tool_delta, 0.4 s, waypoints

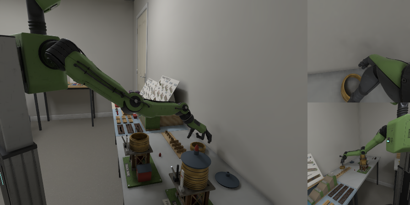R 276 450 898, 10 97 24, 94 -1 -35, 96, tips 15 -12 123, 24 106 124, 6 106 125, -10 40 66. Base. Camera 524, 1 26 97, 100 -3 0

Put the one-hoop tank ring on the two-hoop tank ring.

R492500526500500501500t500500500i500500500m500500500r500500499 B500500500
